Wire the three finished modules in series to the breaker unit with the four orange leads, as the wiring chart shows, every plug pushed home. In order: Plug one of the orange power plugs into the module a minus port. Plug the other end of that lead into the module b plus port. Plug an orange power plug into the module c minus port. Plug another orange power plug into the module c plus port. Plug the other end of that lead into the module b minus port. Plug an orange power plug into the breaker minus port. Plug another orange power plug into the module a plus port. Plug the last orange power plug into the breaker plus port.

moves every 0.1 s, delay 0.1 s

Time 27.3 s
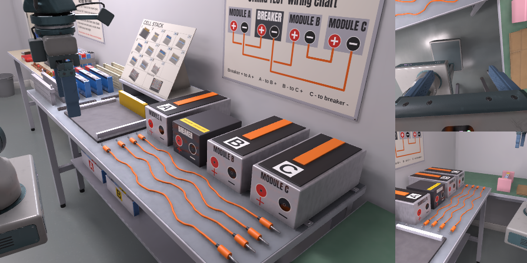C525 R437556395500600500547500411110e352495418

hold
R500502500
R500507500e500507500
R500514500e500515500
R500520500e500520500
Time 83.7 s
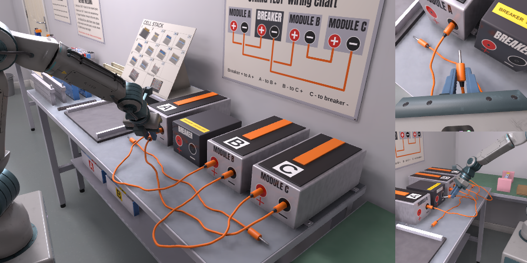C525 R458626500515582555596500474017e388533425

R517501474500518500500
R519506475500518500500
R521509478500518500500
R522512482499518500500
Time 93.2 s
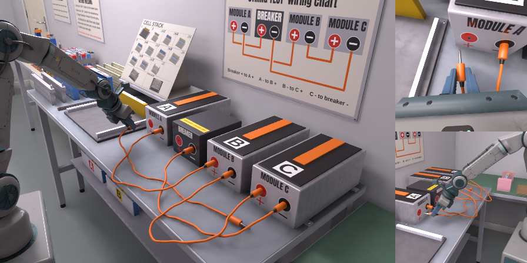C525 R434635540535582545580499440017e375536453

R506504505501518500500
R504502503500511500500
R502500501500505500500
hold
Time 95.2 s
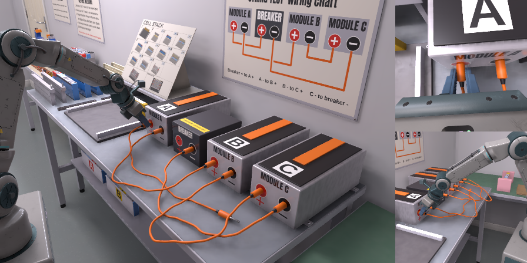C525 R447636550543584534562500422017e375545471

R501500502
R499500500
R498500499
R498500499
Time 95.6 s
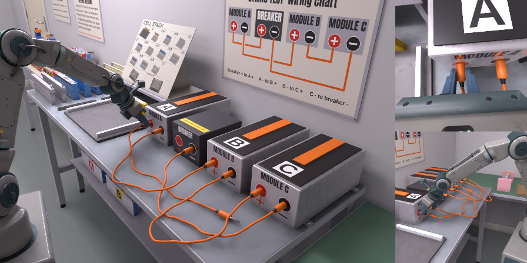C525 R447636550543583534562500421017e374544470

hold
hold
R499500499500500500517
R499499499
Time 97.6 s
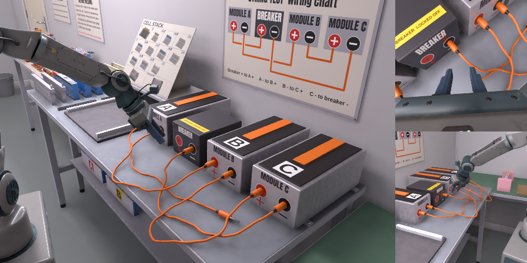C525 R471622487556583502502501400034e370534446

R531500456499514499500
R531500456500514499500
R531500455500514500500
R531500455500514500500
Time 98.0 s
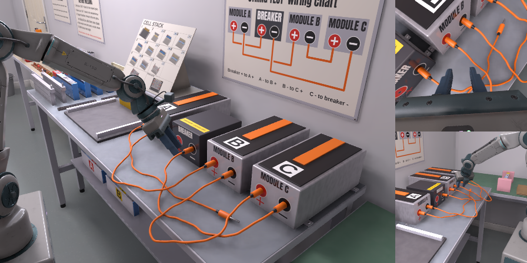C525 R484623468556582490481500402034e375535450

R532501456500514499500
R531502456499514499500
R531507457499514500500
R530512459500514500500
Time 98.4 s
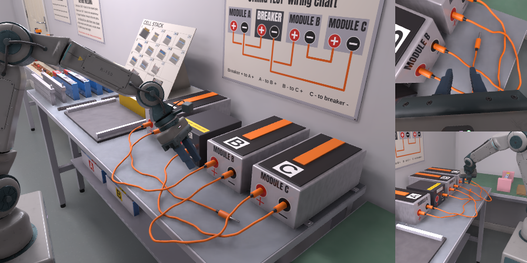C525 R498623449552582478461500408034e385539455

R529518461500513500500
R526521465500513499500
R521521472500511499500
R516518480500508499500
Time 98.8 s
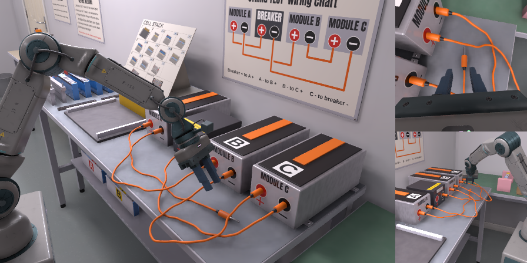C525 R510633432546582467442500418034e404548460

R509511489499504500500
hold
R499500500500500500500
hold
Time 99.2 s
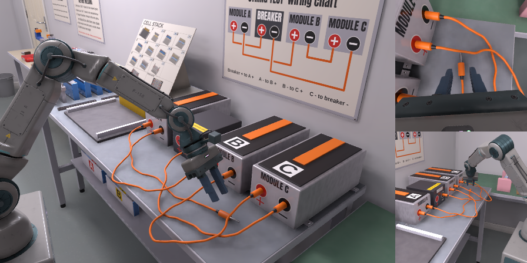C525 R513635430545582465439499421034e408551462

R501501500
R503508498
R506517495500501499500
R507525494
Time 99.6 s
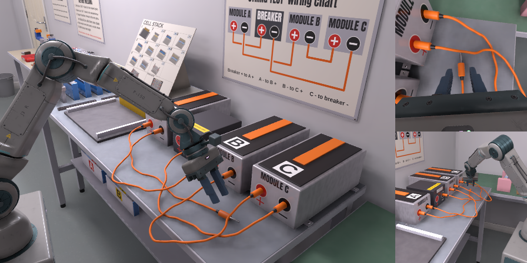C525 R514638429545582465439500421034e408551462

R506526496
R503523498
R501517499
R500509500
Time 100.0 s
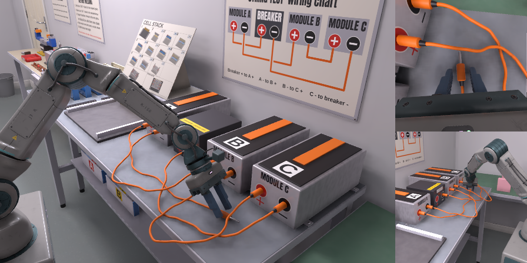C525 R516648427545582465438500421034e414556463

hold
R500500500
R500500500500500500466
hold
hold
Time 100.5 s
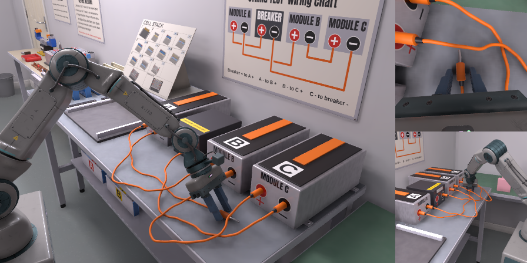C525 R516650427545582465438500421034e415557464

hold
hold
hold
R498488501500498500500
R496475504500496500500
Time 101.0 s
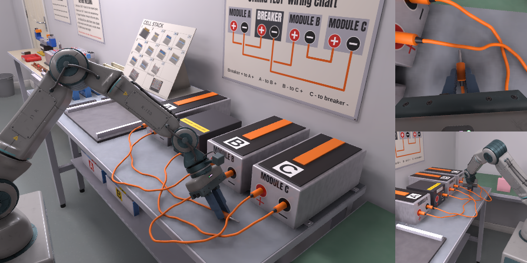C525 R516649427545582465439500421016e415557464

R493463508500491500500
R491459512500487500500
R486457516500485500500
R482458521500484500500
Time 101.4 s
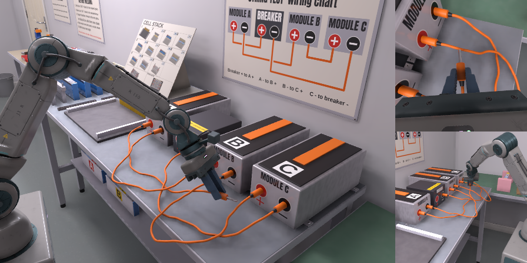C525 R512633431551582472451500413016e406548458

R477463527500483500500
R474470532500483500500
R471476535500483500500
R469480537500483501500
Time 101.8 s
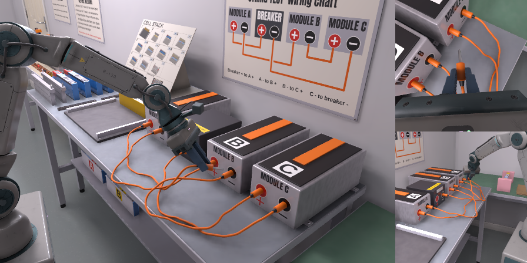C525 R502618444557581486475500403016e390537447

R468485539500483501500
R468490540500483501500
R467495541500483500500
R467499541501483500500
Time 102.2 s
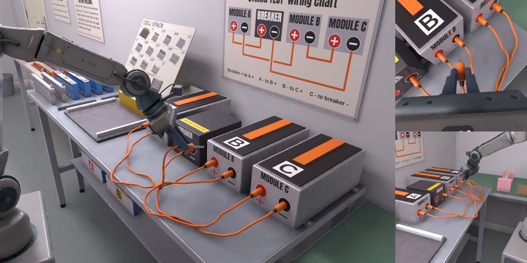C525 R488613460558581500500500400016e378532435

R467505542501483500500
R467511541500483501500
R469516541500483501500
R471519540500483500500
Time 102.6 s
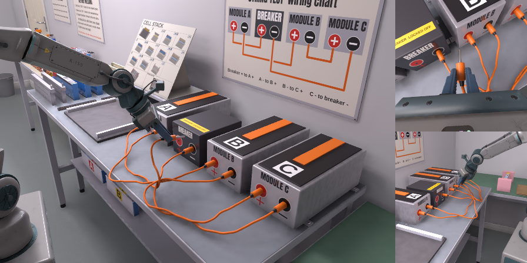C525 R474616478556581515526500403016e374531428

R475525540500483500500
R480529538500483500500
R488532534500484501500
R496530529500486500500
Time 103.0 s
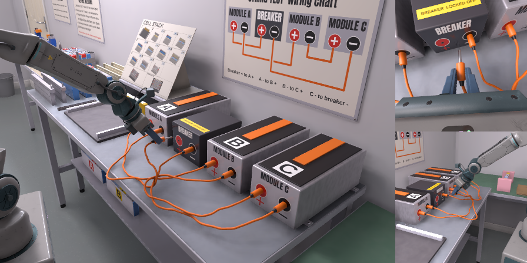C525 R465627495551581528549500413016e374531434

R504524522501489500500
R509516515501492500500
R507508507501495500500
R502502503
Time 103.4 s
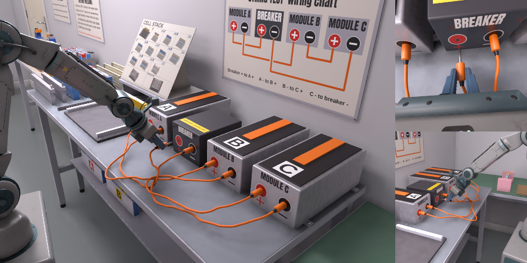C525 R467636503546581536561500421016e382534442

hold
hold
hold
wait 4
R504501504499501501500
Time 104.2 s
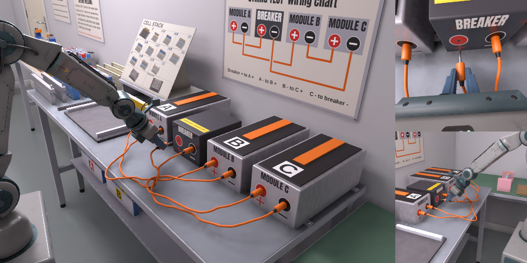C525 R467636504546581537562500422016e384534442

R509501507
R509501509
R508500506500500500500
R508500507
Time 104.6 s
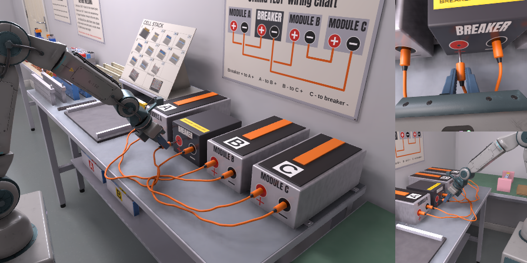C525 R469637506545582535562500421016e386535445

R510500508
R511500509
R511500509
R513499510e505505512
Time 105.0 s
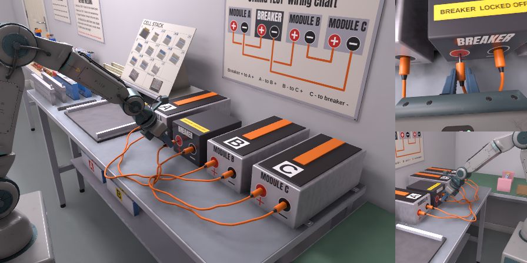C525 R473637509545582535562500422016e389537447

R514500511e506505512
R514499511
R513500510
R507500506
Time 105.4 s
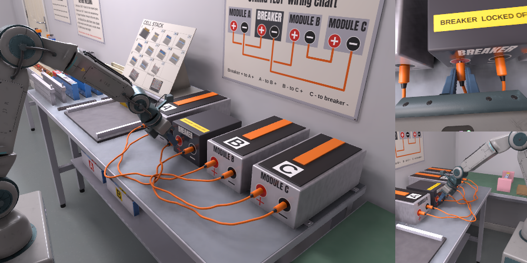C525 R477637512544583535562500421016e391539451

hold
R504500504
R502500501
R500500500
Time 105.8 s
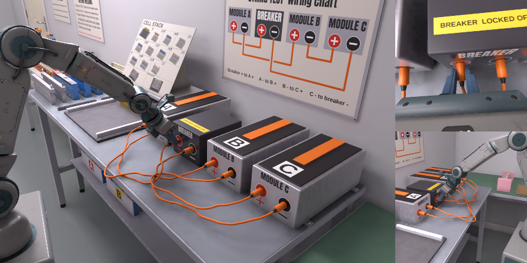C525 R477637512544583535562500421016e391539451

R498500499
hold
hold
R500500499500500500518
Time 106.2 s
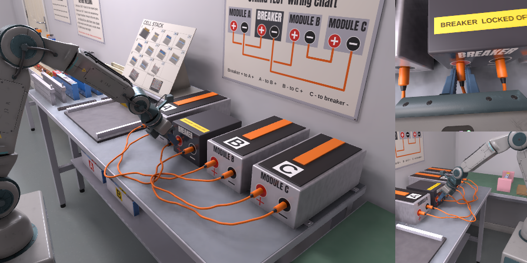C525 R477637512545582536562500421016e391538451

R500498499
R497489497
R491479493
R484470488
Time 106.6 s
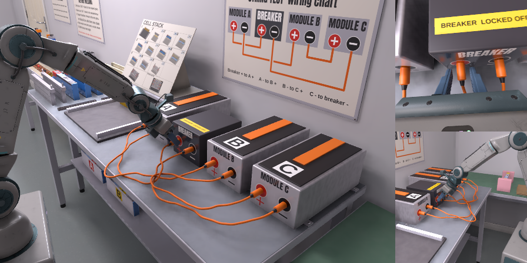C525 R476635511545582536562500421034e389538450

R479465483500500500508
R476463480
R474463479499500501517
R474465479
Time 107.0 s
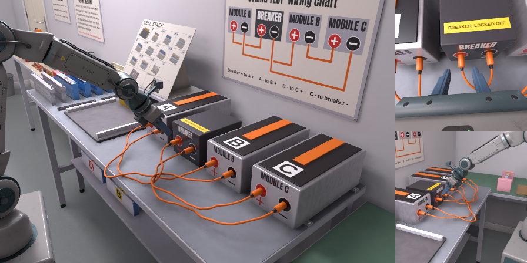C525 R468621505546581536562500422042e378532438

R476468480500501500511
R480473483
R484479488
R491489494
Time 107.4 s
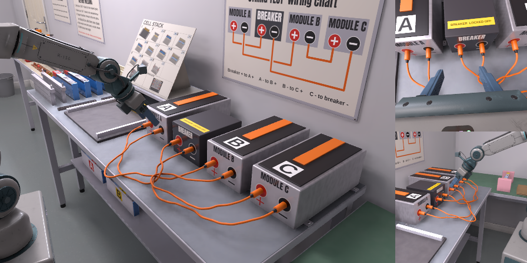C525 R457606496546582535561500421070e368530418

hold
hold
hold
hold
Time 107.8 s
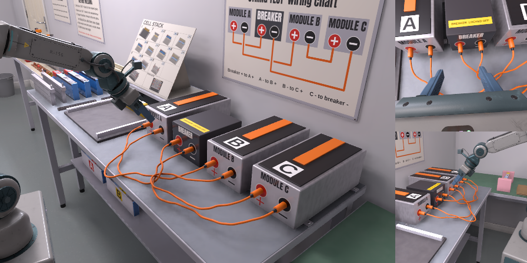C525 R456604495546582535561500421070e367530417

hold
hold
hold
hold
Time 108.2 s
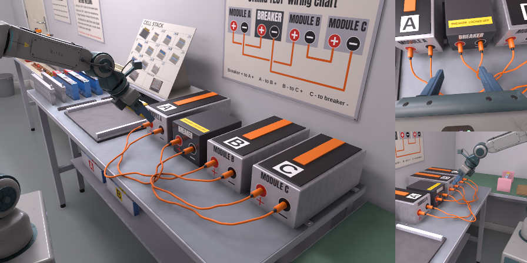C525 R456604495546582535561500421070e367530417

hold
hold
hold
hold
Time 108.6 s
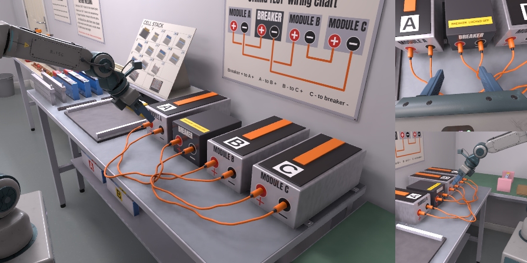C525 R456604495546582535561500421070e367530417

done
